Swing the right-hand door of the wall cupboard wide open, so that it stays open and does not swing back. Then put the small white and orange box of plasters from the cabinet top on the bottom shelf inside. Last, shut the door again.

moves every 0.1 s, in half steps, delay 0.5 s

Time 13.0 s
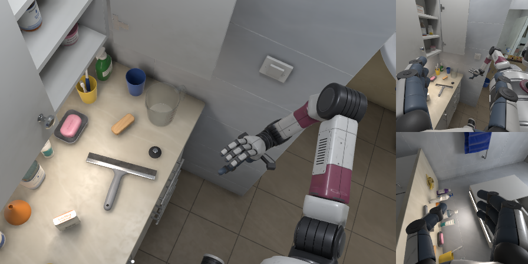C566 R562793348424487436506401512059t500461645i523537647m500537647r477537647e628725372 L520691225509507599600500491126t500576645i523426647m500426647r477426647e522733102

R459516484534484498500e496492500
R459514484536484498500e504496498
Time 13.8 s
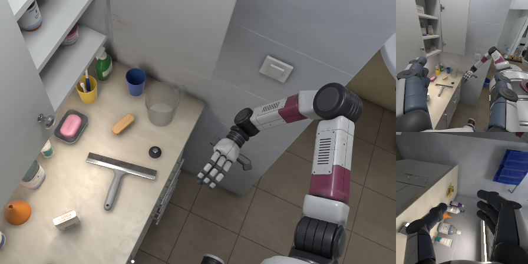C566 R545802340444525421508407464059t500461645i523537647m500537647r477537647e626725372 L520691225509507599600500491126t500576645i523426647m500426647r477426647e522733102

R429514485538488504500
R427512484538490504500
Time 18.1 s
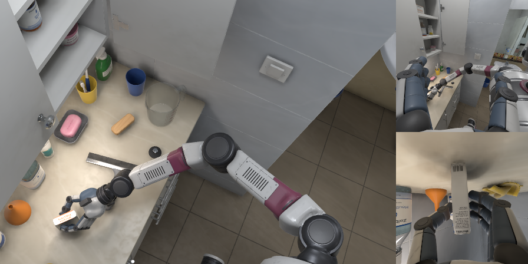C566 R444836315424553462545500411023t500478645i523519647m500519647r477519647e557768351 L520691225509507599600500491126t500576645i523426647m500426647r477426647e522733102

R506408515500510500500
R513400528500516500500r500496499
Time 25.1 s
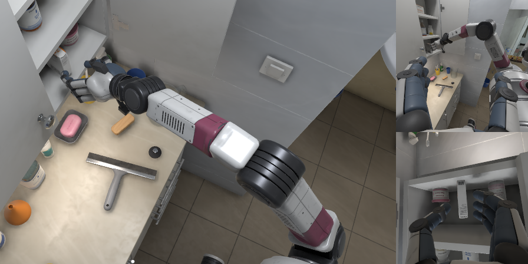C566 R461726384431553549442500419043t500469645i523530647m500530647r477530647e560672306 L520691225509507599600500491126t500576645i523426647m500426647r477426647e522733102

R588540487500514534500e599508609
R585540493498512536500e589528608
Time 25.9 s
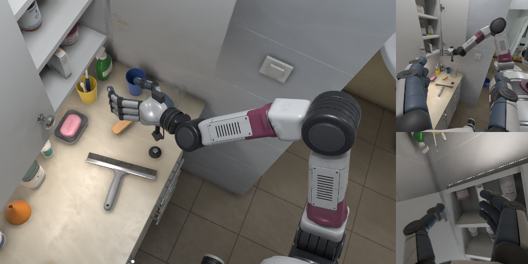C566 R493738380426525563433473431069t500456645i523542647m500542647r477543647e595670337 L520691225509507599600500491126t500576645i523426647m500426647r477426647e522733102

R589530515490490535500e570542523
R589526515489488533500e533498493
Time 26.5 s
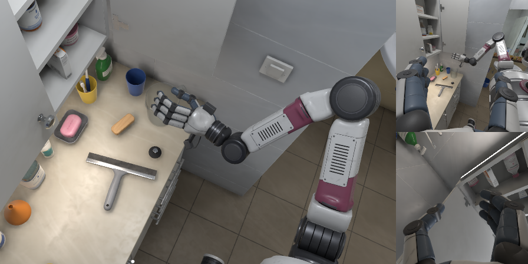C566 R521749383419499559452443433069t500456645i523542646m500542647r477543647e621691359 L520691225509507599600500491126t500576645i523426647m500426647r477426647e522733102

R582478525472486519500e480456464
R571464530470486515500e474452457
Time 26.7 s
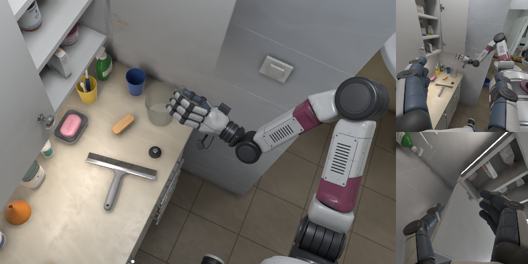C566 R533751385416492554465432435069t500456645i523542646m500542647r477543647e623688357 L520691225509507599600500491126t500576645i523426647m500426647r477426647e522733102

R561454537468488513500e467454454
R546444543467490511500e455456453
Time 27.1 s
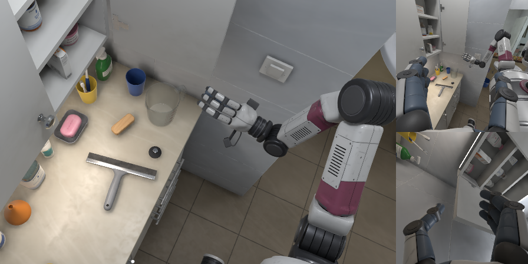C566 R549750388412488547482418446069t500456645i523542646m500542647r477543647e620680350 L520691225509507599600500491126t500576645i523426647m500426647r477426647e522733102

R509426551465492508500e436476461
R492424553463494506500e421482466
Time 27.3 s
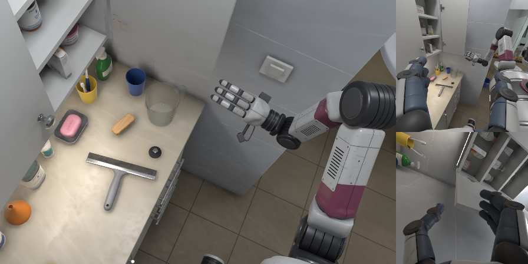C566 R557744393410490543490410458069t500456645i523542646m500542647r477543647e617675345 L520691225509507599600500491126t500576645i523426647m500426647r477426647e522733102

R476426554465494506500e410496475
R457444548473496505500e417506485
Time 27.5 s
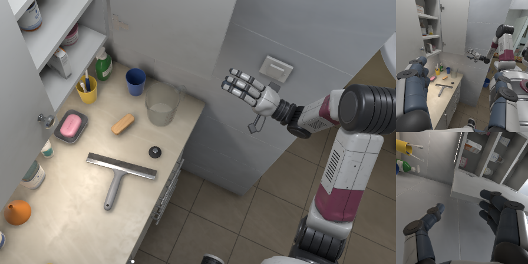C566 R560739397409492541493406467069t500456645i523542646m500542647r477543647e612671340 L520691225509507599600500491126t500576645i523426647m500426647r477426647e522733102

R442466540482498502500e445508492
R437486530
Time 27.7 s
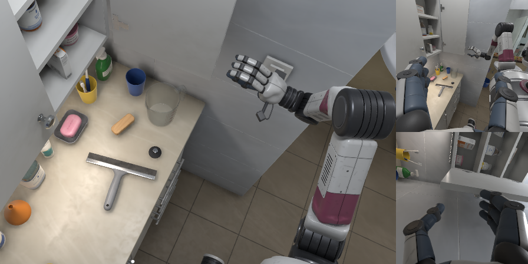C566 R561729403408495538498402482069t500456645i523542646m500542647r477543647e605668336 L520691225509507599600500491126t500576645i523426647m500426647r477426647e522733102

R438496516498498502500
R449500491500492502500
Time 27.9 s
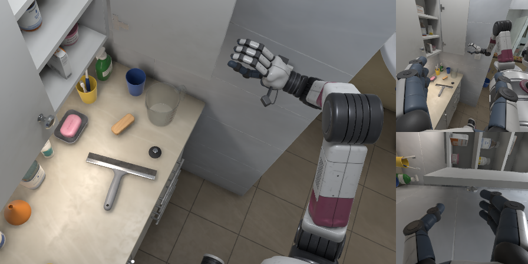C566 R558722409407499536499400494069t500456645i523542646m500542647r477543647e596668333 L520691225509507599600500491126t500576645i523426647m500426647r477426647e522733102

R463500468500488500500
R475500455500484500500
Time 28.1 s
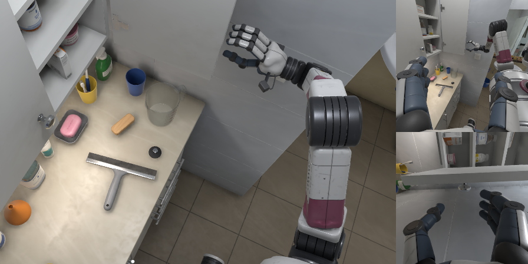C566 R551719413407501536499400500069t500456645i523542646m500542647r477543647e589669332 L519691225509507599600500491126t500576645i523426647m500426647r477426647e522733102

R479500450500480500500
R478500445500472500500
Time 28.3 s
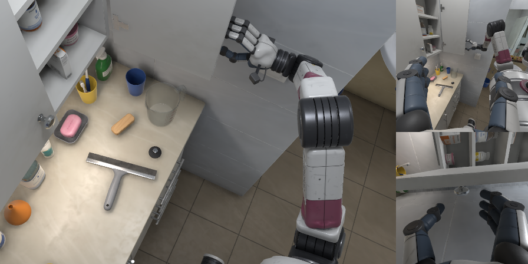C566 R546719414406500535500400500069t500456645i523542646m500542647r477543647e586669332 L520691225509507599600500491126t500576645i523426647m500426647r477426647e522733102

R472502443500466500500
R462502438500464500500
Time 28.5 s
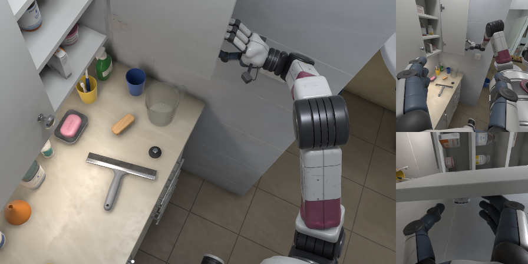C566 R542719411405500531500400500069t500456645i523543646m500542647r477543647e585669331 L519691225509507599600500491126t500576645i523426647m500426647r477426647e522733102

R455500433500462500500
R445498430502464500500
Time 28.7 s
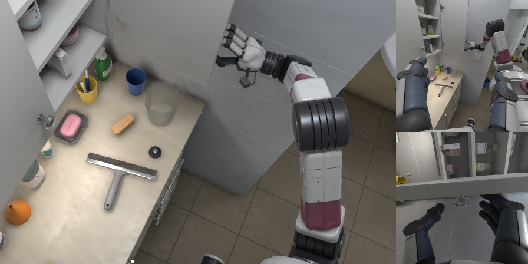C566 R539719404402500522500400500069t500456645i523543646m500542647r477543647e585669330 L520691225509507599600500491126t500576645i523426647m500426647r477426647e522733102

R437500431500468500500
R430500434500478500500
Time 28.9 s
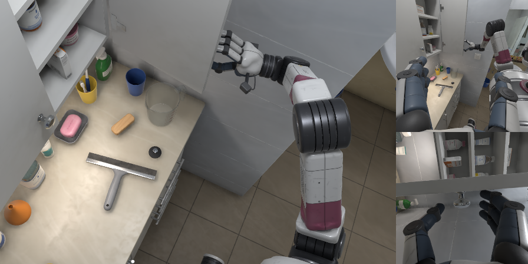C566 R537719399401500513500400500069t500456645i523543646m500542647r477543647e585669330 L520691225509507599600500491126t500576645i523426647m500426647r477426647e522733102

R426500440500486500500
R423500444500492500500
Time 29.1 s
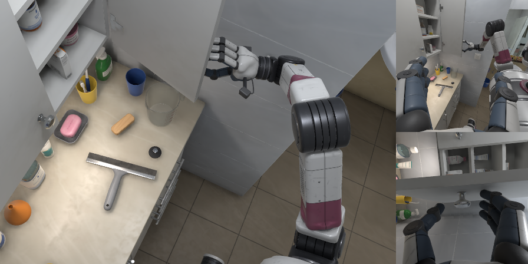C566 R531719389400500496500400500069t500456645i523543646m500542647r477543647e584669330 L520691225509507599600500491126t500576645i523426647m500426647r477426647e522733102

R419500449e456502459
R414500459
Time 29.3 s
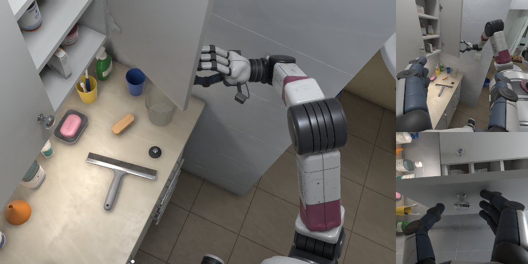C566 R526719384401500487500400500069t500456645i523543646m500542647r477543647e582669329 L520691225509507599600500491126t500576645i523426647m500426647r477426647e522733102

R411500465500502500500
R411500471500504500500
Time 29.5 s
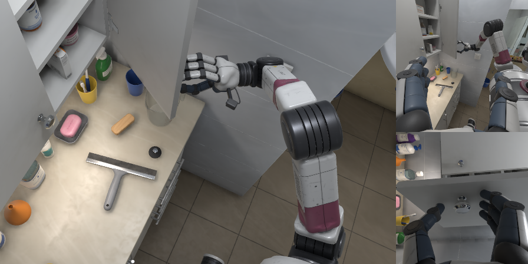C566 R518719377402500482500400500069t500456645i523543646m500542647r477543647e578669326 L520691225509507599600500491126t500576645i523426647m500426647r477426647e522733102

R410500476500508500500
R413500485500510500500
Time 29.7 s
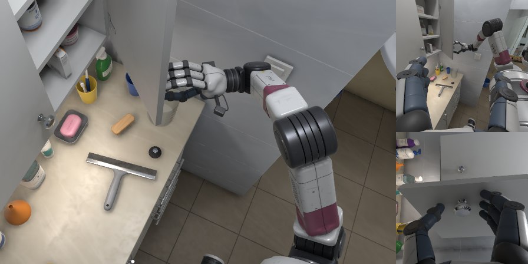C566 R507719370402500480500400500069t500456645i523543646m500542647r477543647e574669322 L520691225509507599600500491126t500576645i523426647m500426647r477426647e522733102

R417500489500512500500
R426500496500512500500
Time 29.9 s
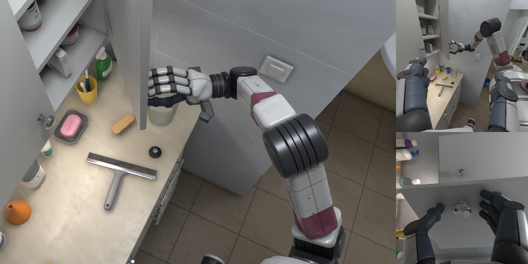C566 R500719367402500481500400500069t500456645i523543646m500542647r477543647e570669318 L520691225509507599600500491126t500576645i523426647m500426647r477426647e522733102

R436500501500512500500e479510488
R445500506500512500500e485510494
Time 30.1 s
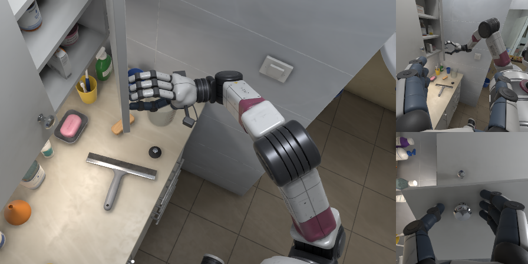C566 R488719364401500484500400500069t500456645i523543646m500542647r477543647e566671314 L520691225509507599600500491126t500576645i523426647m500426647r477426647e522733102

R451498507500510500500
R457498506502510500500
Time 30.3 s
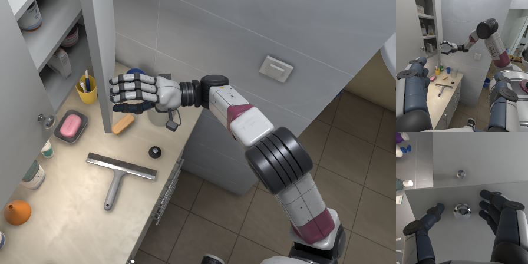C566 R481719363401500487500400500069t500456645i523543646m500542647r477543647e562672311 L520691225509507599600500491126t500576645i523426647m500426647r477426647e522733102

R463500506502510500500
R467500509500508500500
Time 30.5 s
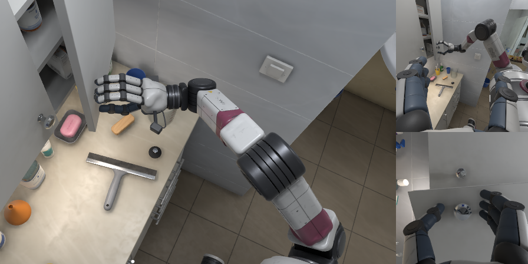C566 R474719363400500490500400500069t500456645i523543646m500542647r477543647e560673310 L520691225509507599600500491126t500576645i523426647m500426647r477426647e522733102

R469500509500508500500
R471500509500508500500
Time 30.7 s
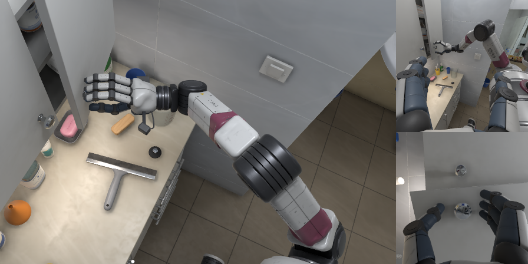C566 R469719364400500494500400500069t500456645i523543646m500542647r477543647e558674309 L520691225509507599600500491126t500576645i523426647m500426647r477426647e522733102

R473500507500506500500
R483500504
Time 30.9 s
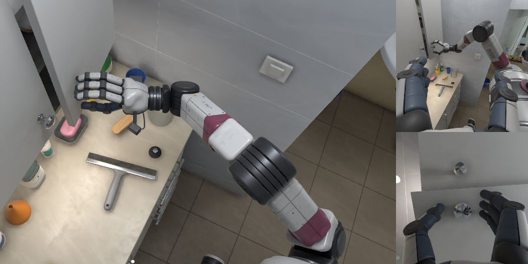C566 R464719365400500498500400500069t500456645i523543646m500542647r477543647e556676308 L520691225509507599600500491126t500576645i523426647m500426647r477426647e522733102

R496500502
hold
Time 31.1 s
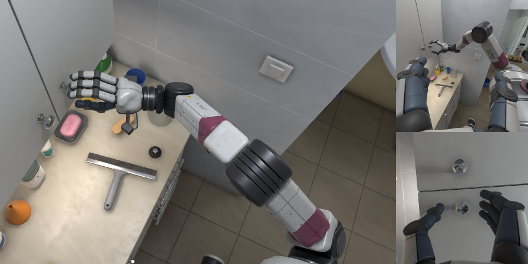C566 R461719366400500501500400500069t500456645i523543646m500542647r477543647e555677308 L520691225509507599600500491126t500576645i523426647m500426647r477426647e522733102

hold
hold
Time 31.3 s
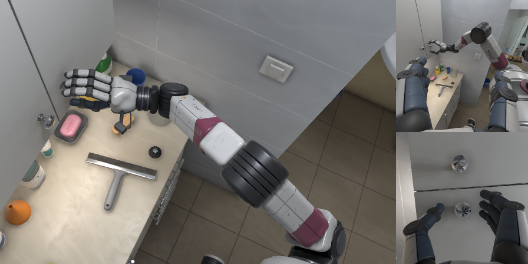C566 R458719366400500502500400500069t500456645i523543646m500542647r477543646e553678308 L520691225509507599600500491126t500576645i523426647m500426647r477426647e522733102

R522500500t500492500i500508500m500509500r500509500
R550500499t500485500i500515500m500516500r500518500
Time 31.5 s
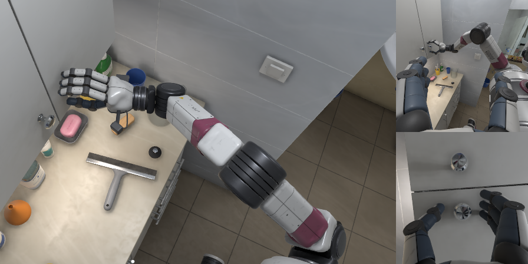C566 R458719366400500503500400500069t500456645i523543646m500542647r477543646e553678308 L520691225509507599600500491126t500576645i523426647m500426647r477426647e522733102

R577500498t500486500i500514500r500514500
R591500495500500500500
R581500496r500501500e531474493
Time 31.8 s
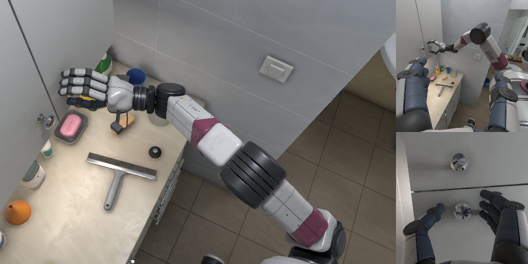C566 R458719366400500503500400500069t500456645i523543646m500542647r477543646e553678307 L520691225509507599600500491126t500576645i523426647m500426647r477426647e522733102

R559500498500500500500
R530500497
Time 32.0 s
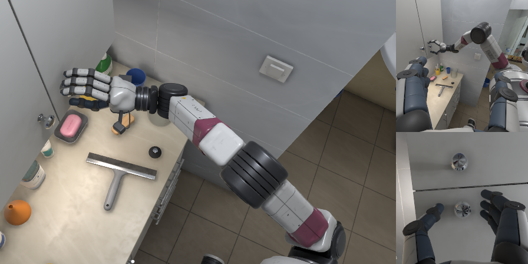C566 R465719366400500503500400500089t500447645i523553647m500553647r477555647e555676307 L519691225509507599600500491126t500576645i523426647m500426647r477426647e522733102

R510500499
hold
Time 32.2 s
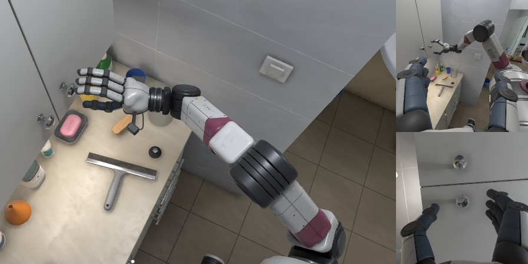C566 R475719366400500503500400500098t500442645i523557647m500557647r477558647e559673307 L520691225509507599600500491126t500576645i523426647m500426647r477426647e522733102

hold
hold
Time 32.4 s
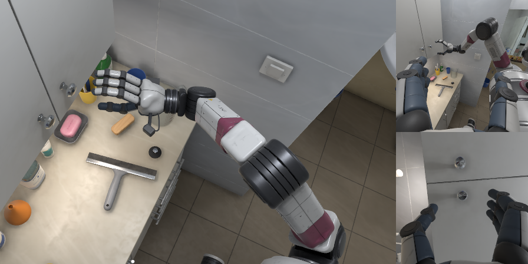C566 R479719366400500503500400500099t500441645i523558647m500558647r477558647e562671306 L520691225509507599600500491126t500576645i523426647m500426647r477426647e522733102

R500500500
hold
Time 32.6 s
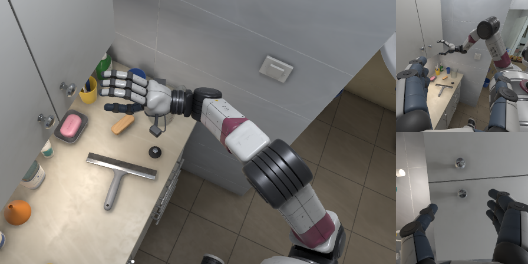C566 R480719366400500503500400500099t500441645i523558647m500558647r477558647e562670306 L520691225509507599600500491126t500576645i523426647m500426647r477426647e522733102

hold
hold
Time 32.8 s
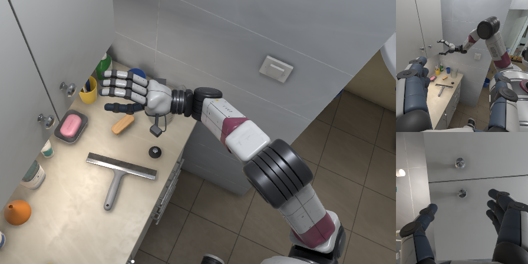C566 R480719366400500503500400500099t500441645i523558647m500558647r477558647e562670306 L520691225509507599600500491126t500576645i523426647m500426647r477426647e522733102

hold
hold
